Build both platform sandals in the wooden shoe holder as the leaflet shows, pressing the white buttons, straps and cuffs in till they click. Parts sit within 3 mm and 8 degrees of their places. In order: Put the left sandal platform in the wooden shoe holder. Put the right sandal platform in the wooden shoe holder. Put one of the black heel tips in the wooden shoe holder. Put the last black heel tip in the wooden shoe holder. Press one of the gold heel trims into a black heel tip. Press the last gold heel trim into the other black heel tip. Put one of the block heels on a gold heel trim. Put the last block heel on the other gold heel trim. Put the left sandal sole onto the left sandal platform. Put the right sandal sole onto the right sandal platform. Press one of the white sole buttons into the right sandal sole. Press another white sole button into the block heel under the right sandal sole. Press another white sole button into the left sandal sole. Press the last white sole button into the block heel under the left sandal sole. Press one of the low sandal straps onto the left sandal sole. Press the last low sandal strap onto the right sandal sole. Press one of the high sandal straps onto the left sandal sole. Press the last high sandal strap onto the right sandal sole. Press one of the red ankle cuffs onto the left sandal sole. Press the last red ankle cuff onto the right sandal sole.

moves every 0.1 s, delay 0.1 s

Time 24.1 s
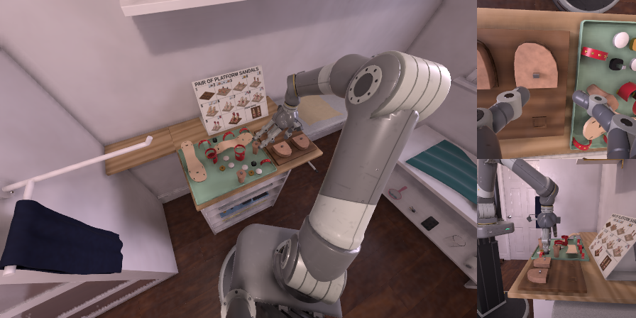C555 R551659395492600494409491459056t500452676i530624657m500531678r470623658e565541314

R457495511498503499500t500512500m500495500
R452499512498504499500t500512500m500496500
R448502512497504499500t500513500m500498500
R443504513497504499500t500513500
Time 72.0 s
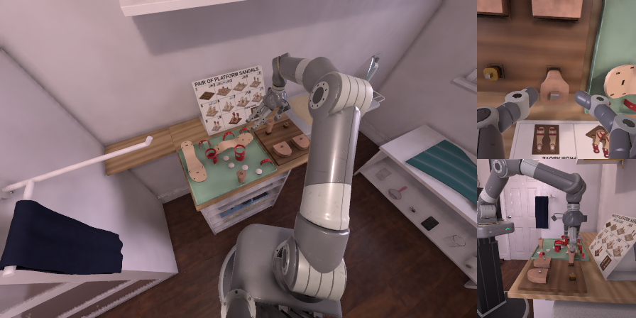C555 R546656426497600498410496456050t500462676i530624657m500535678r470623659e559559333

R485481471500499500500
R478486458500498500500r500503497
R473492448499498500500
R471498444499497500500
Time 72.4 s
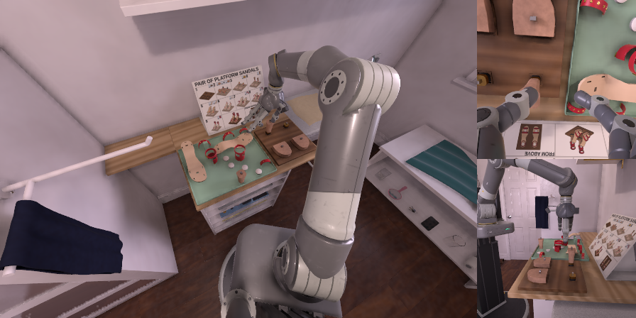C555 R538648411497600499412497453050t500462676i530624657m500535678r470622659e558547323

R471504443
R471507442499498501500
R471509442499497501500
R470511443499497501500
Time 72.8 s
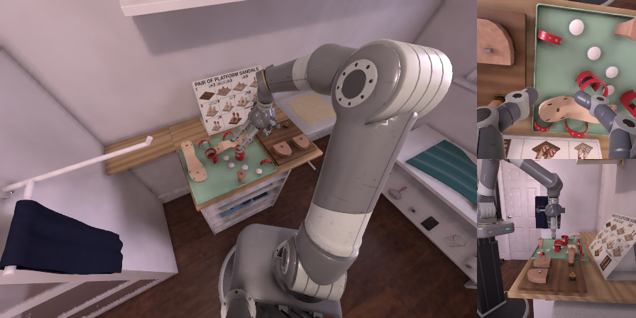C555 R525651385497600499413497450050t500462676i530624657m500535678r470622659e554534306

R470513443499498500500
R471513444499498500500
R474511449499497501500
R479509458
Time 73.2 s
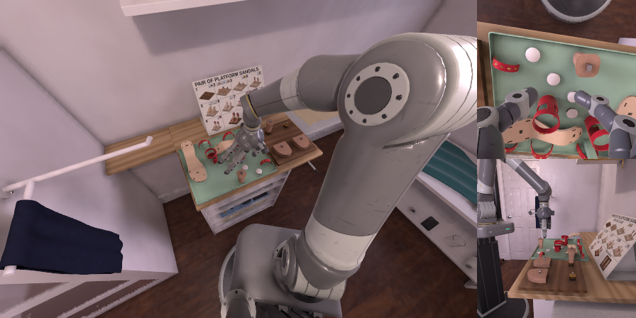C555 R512656360497600499415496447050t500462676i530624657m500535678r470622659e549527292

R485507471499499501500
R492505484499499500500
R497502494
hold
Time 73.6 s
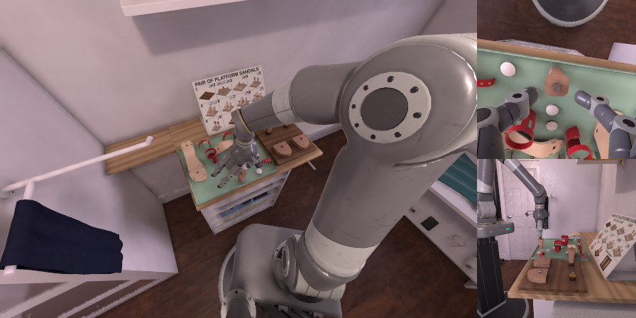C555 R507659349497600498416496445050t500462676i530624657m500535678r470622659e546525285

R500500500
hold
R500502500
R500509500
R500516500
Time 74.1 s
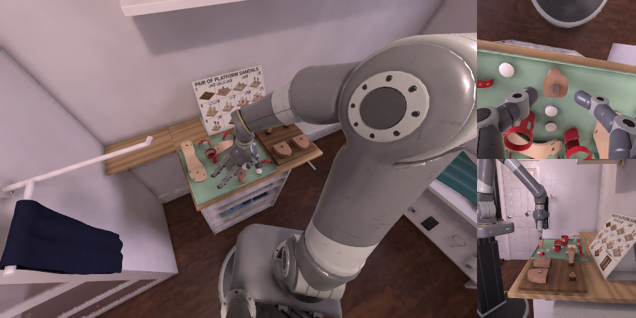C555 R506660349496600498416496445050t500462676i530624657m500535678r470622659e546525286

R500518501
R500517500t500505500m500496500r500502498
R500513500
R500508500
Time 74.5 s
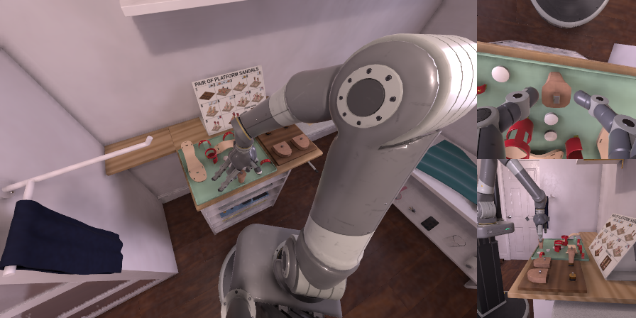C555 R506668349496600497416496445047t500464676i530624657m500534678r470622660e546527292

Rt500505500m500496500r500503497
Rt500504500m500496500
R500500500t500504500
Rt500501500m500499500
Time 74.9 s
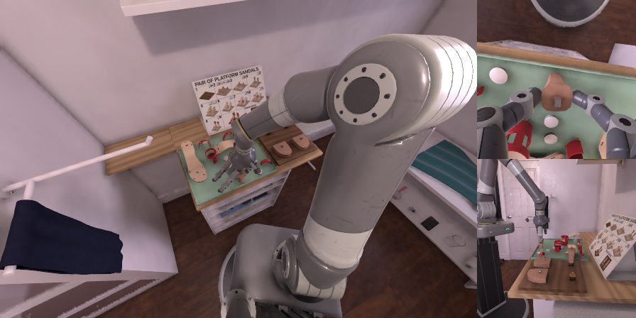C555 R506669349496600498416496445038t500469676i530624657m500530678r470621660e546528294

Rt500504499i500497503m500493498r500502498
Rt500509497i500493506m500486496r500498502
R500497500t500511497i500493506m500483495r500494505
R500494500i500492506r500492506
R500490500t500511497i500492506m500483495r500492506
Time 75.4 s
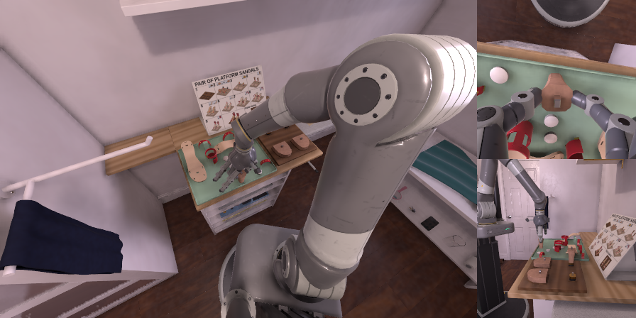C555 R506668349496600498416496445035t500470675i530618662m500528677r470617664e546528293

R501487499i500492506r500494504
R501487500i500492505r500494504
R500490500i500492505r500495503
R500495500i500493504r500495503
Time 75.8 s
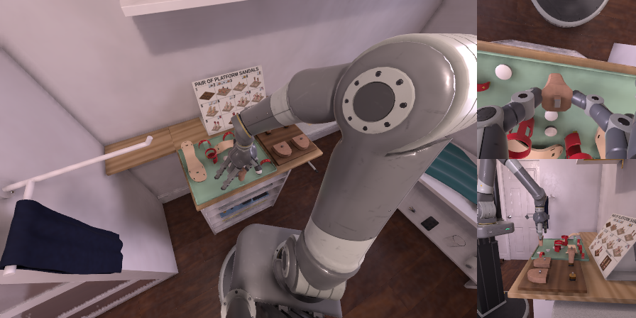C555 R506663349496600498416496445035t500470675i530608670m500528677r470608670e546526289

Ri500492504r500496502
R500500500r500496502
Ri500494503r500496502
R501499501500501500500i500494503r500495502
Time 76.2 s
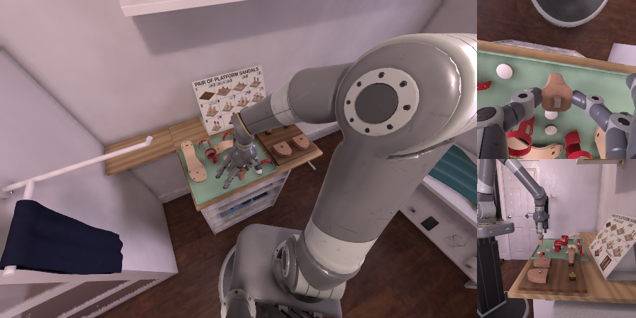C555 R506662349496600498416496445035t500470675i530600674m500528677r470603673e546526288

R505498506500504500500
R511496514500508500500r500496502
R520495526500513500500r500496502
R528494537500519500500
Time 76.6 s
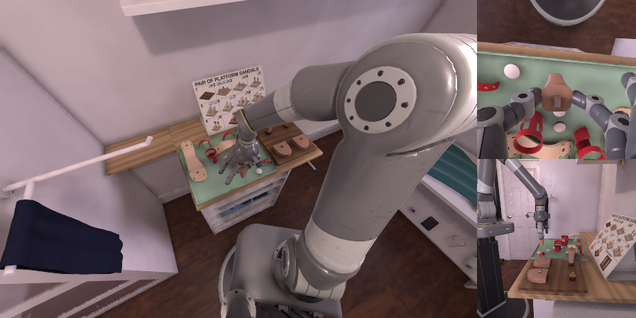C555 R510661353496600498412496453035t500470675i530595676m500528677r470598675e547526289

R534493545500524499500
R538492550500526499500
R539492551500527499500
R540492552500527499500
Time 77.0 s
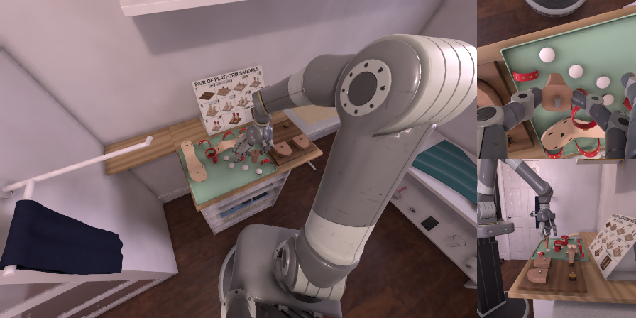C555 R525658374496600499401496489035t500470675i530595676m500528677r470595676e551529297

R539492552501527499500
R539493551501527500500
R539494551501527500500
R540495551501527499500
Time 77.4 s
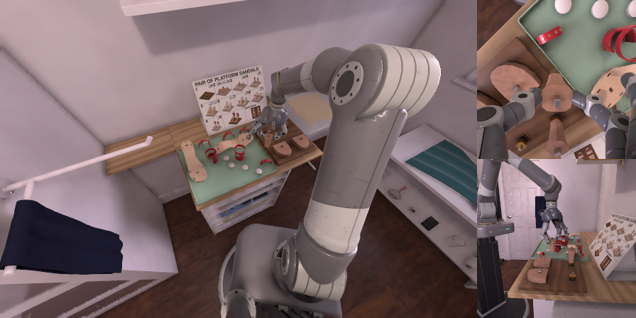C555 R543655397496600500405497531035t500470675i530595676m500528677r470595676e555536310

R539497551501527499500
R538499551501527500500
R538501550501526500500
R537502548502525500500
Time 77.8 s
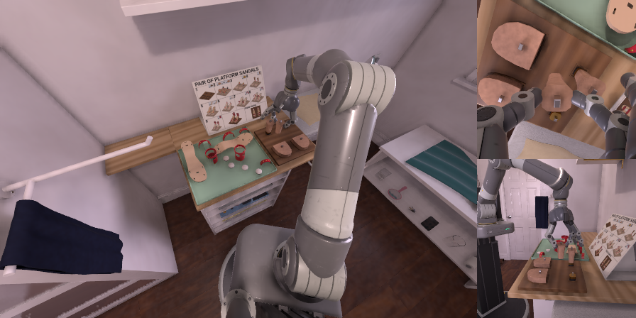C555 R560653420497600501426497567035t500470675i530595676m500528677r470595676e558549324

R533504544502523500500
R527506537501519500500
R518507526501513500500
R510506515502508500500
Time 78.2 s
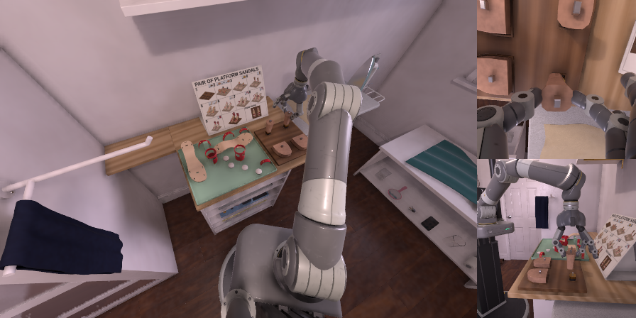C555 R573656438498600502452497588035t500470675i530595676m500528677r470595676e561568338

R504502506
hold
hold
R500500500
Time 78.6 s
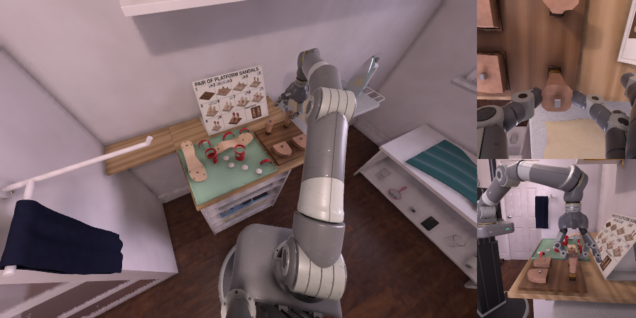C555 R575657441498600504456495590035t500470675i530595676m500528677r470595676e562573341

hold
R500500500
R500502500
R500503500
R500504500
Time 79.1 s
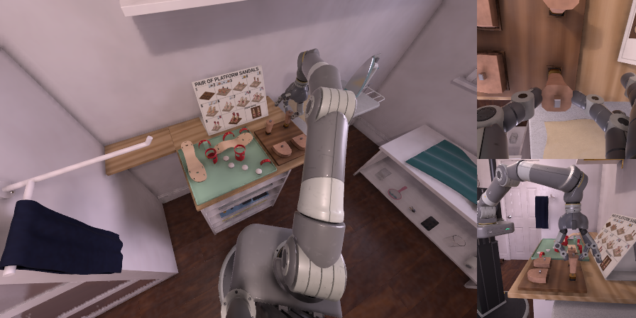C555 R575657441498600504456495590035t500470675i530595676m500528677r470595676e562572341

R500505500
R500505500
R500504500
R500504499
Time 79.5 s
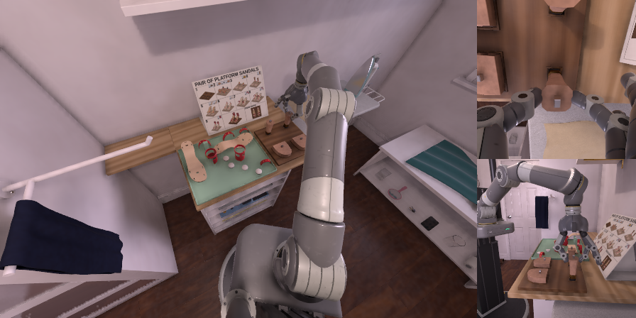C555 R575659441498600504456495590035t500470675i530595676m500528677r470595676e562573342

R500504499
R500504500
hold
hold
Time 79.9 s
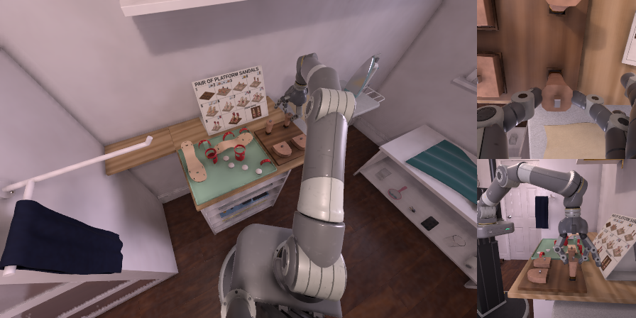C555 R575661441498600504456495590035t500470675i530595676m500528677r470595676e562573342

hold
Rt500508498m500488497
Rt500503499m500496499
Rt500499500m500501500
Rt500498500m500502500
Rt500496500m500503500
Rt500496500m500503500
Rt500494500i500515492m500504500r500514492
Rt500496500i500519489r500517491
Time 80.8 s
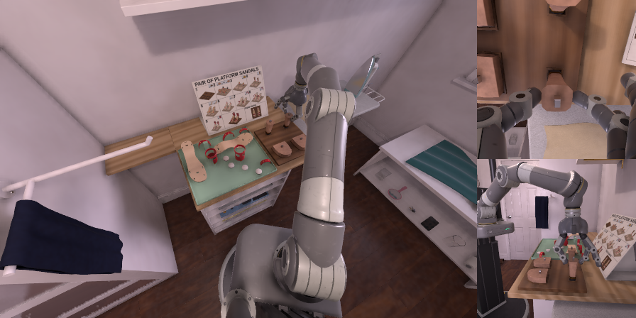C555 R575661441498600504456495590042t500467675i530595676m500532678r470595676e563573342

Ri500519489r500520488
Ri500516489r500516489
Ri500511491r500511492
Rr500507493
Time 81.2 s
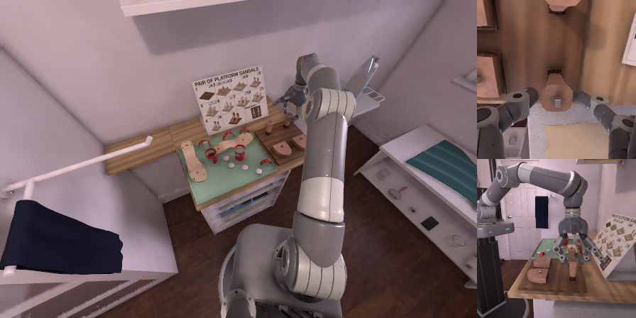C555 R575661441498600504456495590049t500463676i530617664m500535678r470617664e562573342

R499500499t500495500i500505496m500505500r500504496
R492495496t500491500i500503497m500509500r500504496
R481490492r500505496
R464487484i500505496
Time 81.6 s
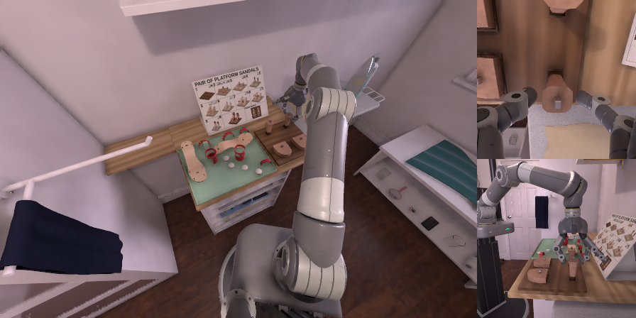C555 R573661440498600504456495590056t500459676i530620661m500539678r470620661e562572341

R450487479499500499500i500505496
R444488475
R441490474499500500500i500504497
R441491474
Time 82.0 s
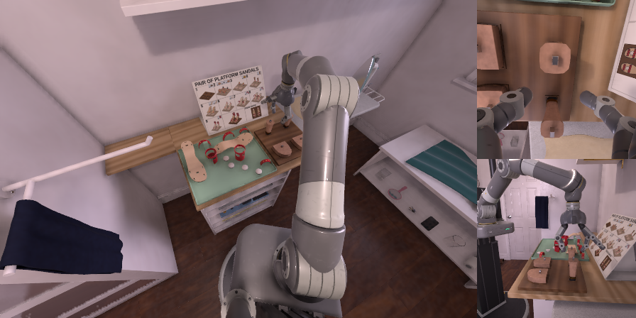C555 R554655431498600504456496590066t500454675i530623659m500544678r470625657e553559334

R441493474
R440496474
R440499474
R441503474
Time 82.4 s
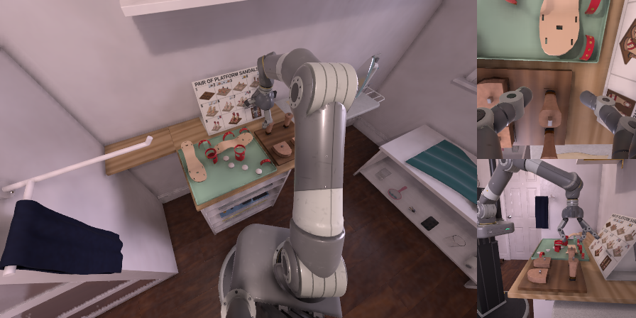C555 R527652419498600504456496590066t500454675i530624658m500544678r470625657e542549325

R442507474499500500500
R442512474
R442518475499499500500
R450522479
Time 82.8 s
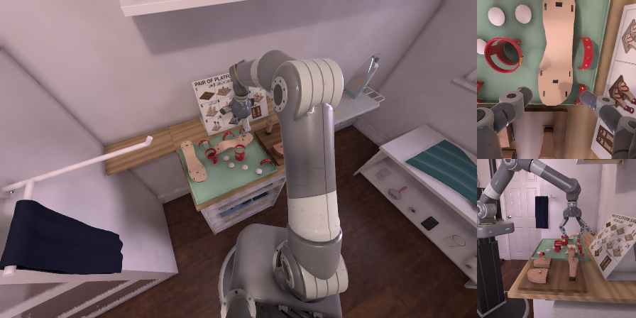C555 R501655408499600503456497590066t500454675i530624658m500544678r470625657e532546320

R463525484
R479524490
R492519496
R498510499
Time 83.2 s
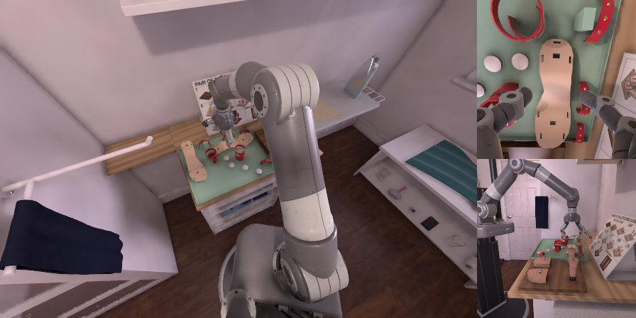C555 R484666400499600502455498589066t500454675i530624658m500544678r470625657e524549321

hold
hold
hold
R500508500
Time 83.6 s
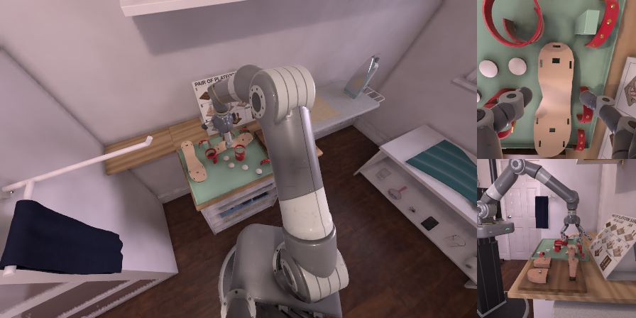C555 R484668400499600502455497589066t500454675i530624658m500544678r470625657e523550322

R500515500
R500518499
R500517500t500504500m500496500
R501512500t500505500
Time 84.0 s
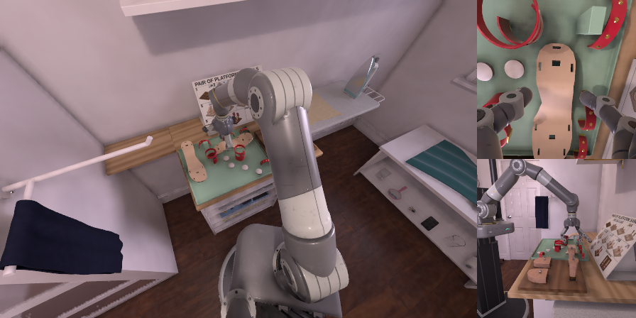C555 R483674400498600502455497589066t500454675i530624658m500544678r470625657e523552324

R501507500m500495500
R500504499t500505500m500496500
R500501500t500505500m500496500
Rm500496500
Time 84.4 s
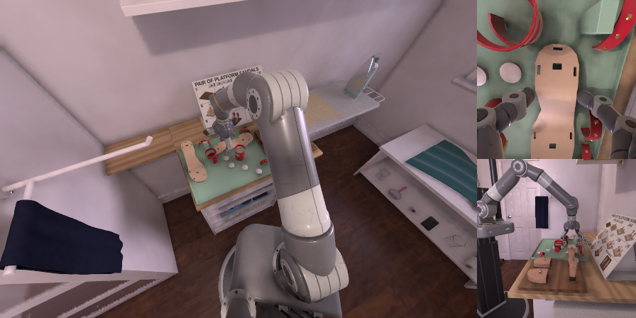C555 R483678400498600502455497589057t500459676i530624658m500539678r470625657e522553325

Rt500505500m500496500
Rt500504499i500500499m500492499r500499501
Rt500514497i500497502m500477494r500496504
R500497500t500524493i500494505m500463487r500493506
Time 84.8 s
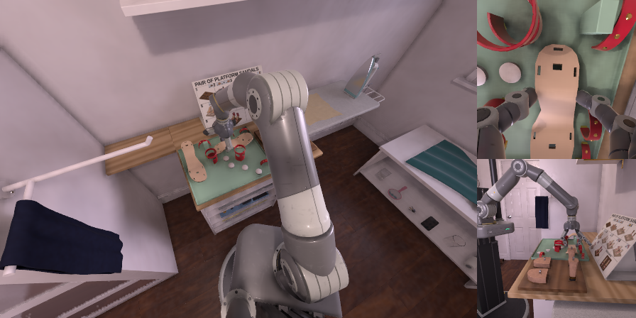C555 R484678400498600502455497589051t500462676i530622660m500537678r470625657e522553325

R500494500t500526492i500493505m500461485r500492507
R500490500t500528491i500494504m500461485r500492506
R500487499i500496503r500492506
R500487500r500492506
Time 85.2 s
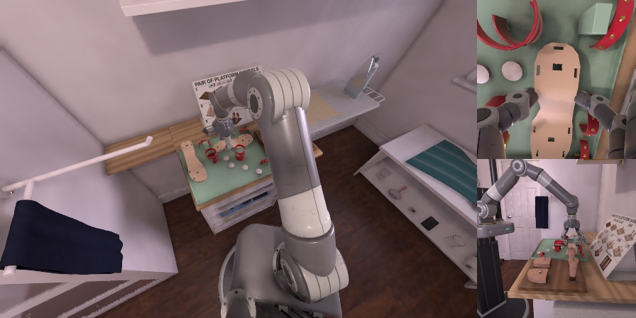C555 R483675400498600502455497589048t500463675i530608670m500535677r470615665e522552324

R500489500i500501499m500460485r500492505
R500494500
hold
Rr500495503
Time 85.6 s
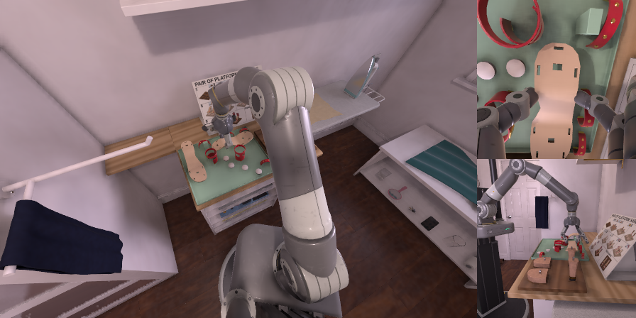C555 R483671400498600502455497589048t500463675i530604673m500535677r470606671e523550323

Rr500494503
R501498500500501499500
R506491501501503500500
R511482503501505501500i500505497r500496502
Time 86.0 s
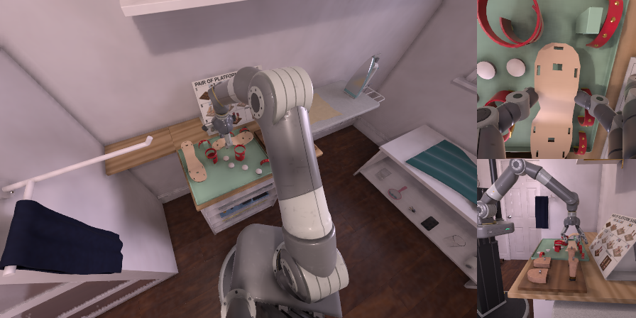C555 R484670400499600502456497590048t500463675i530603673m500535677r470600674e523550323

R521474506501509501500
R530470509502513501500
R541469512503518502500
R551468515504523503500
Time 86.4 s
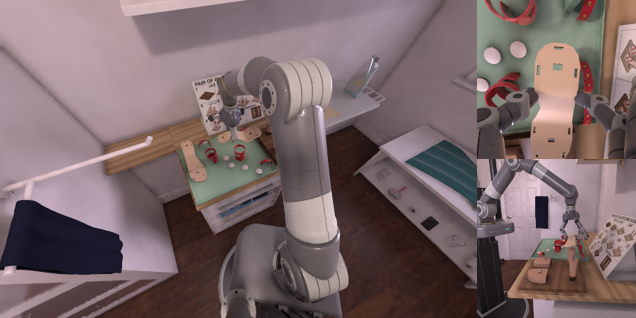C555 R495659403497600506472494596048t500463675i530607671m500535677r470597676e528545318

R558471517504526504500
R560475519503527505500
R561481520503528506500
R562487520504528506500
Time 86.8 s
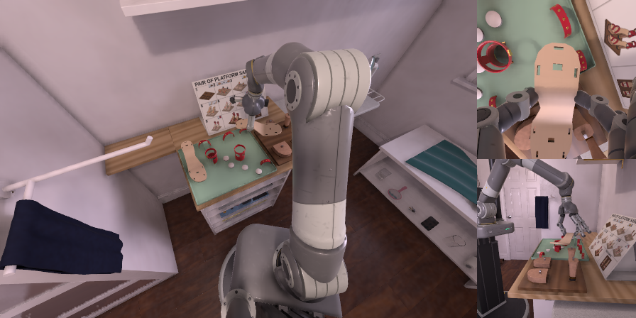C555 R520647412494599513513488598048t500463675i530608670m500535677r470597676e537539313

R563496519504528507500
R562502518503528508500
R562508519503527508500
R561511519503527508500
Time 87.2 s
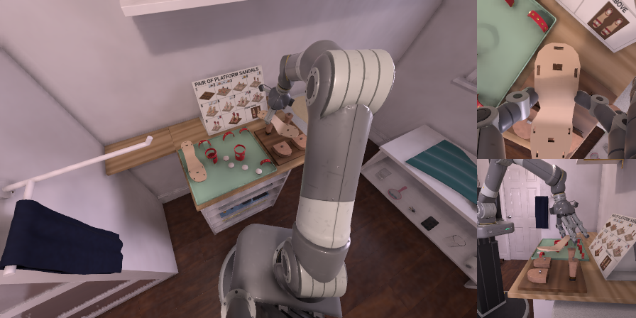C555 R548646421490597521555488583048t500463675i530608670m500535677r470597676e546539314

R557514517503525508500
R552515515502522507500
R542514513502518506500
R532513510502514505500
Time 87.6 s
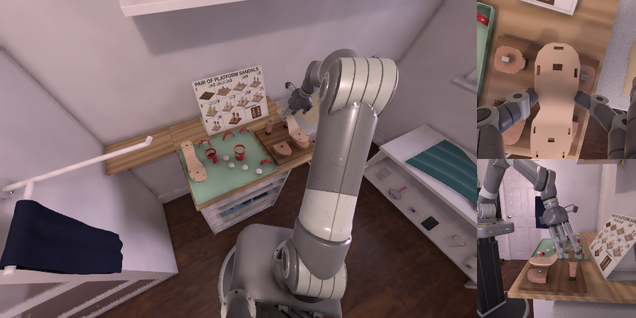C555 R572652428488595528582494557048t500463675i530608670m500535677r470597676e555545321

R520510506501509503500
R511506504501505502500
R505503501
hold
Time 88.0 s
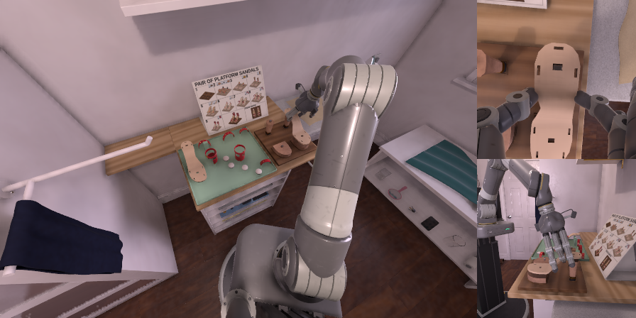C555 R580656431486594531589498546048t500463675i530608670m500535677r470597676e560550325

hold
hold
hold
hold
hold
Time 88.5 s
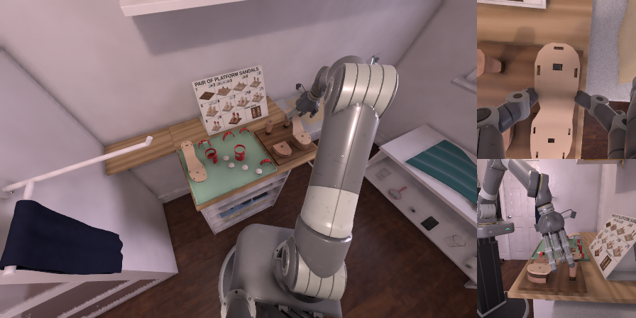C555 R580656431487594531589497546048t500463675i530608670m500535677r470597676e561549325

R499501500
R500503500501501500500
R500504500
R500503500500500500500
R500504500
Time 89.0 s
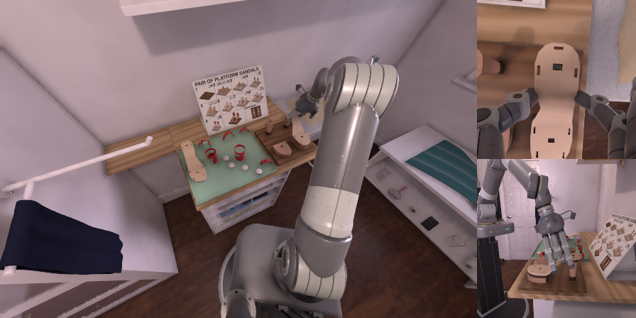C555 R580657431487594532589497545048t500463675i530608670m500535677r470597676e561549325

R500504500
R500504499
R500504499
R500505500
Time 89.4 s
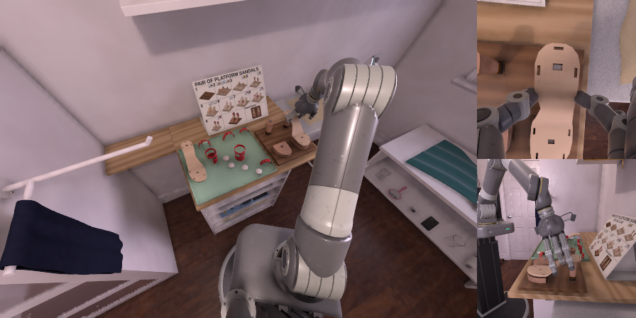C555 R580659431487594532589497546048t500463675i530608670m500535677r470597676e561550325

hold
R500501500
hold
hold
